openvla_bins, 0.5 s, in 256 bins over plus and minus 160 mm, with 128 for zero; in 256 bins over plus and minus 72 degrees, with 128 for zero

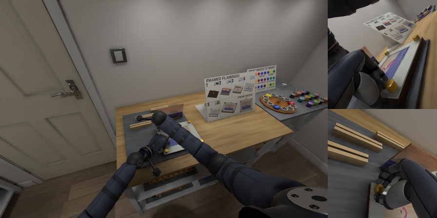R -30 119 773, 0 75 67, 6 -66 74, 16, tips 15 30 125, 24 62 126, 6 61 125, -10 40 66, -21 39 60. L 23 199 693, 41 29 86, -53 85 -3, 0, tips 21 -44 80, 17 -50 125, 6 -43 75, -10 -40 66, -22 -39 60. Base. Camera 646, 0 -75 -66

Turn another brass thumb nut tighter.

128 128 128 128 141 140 0 130 148 122 127 117 126 128 121 124 128 128 126 128 128 125 128 128 128 128 128 128 0 128 128 128 130 132 126 128 128 128 128 128 128 128 128 128 128 128 128
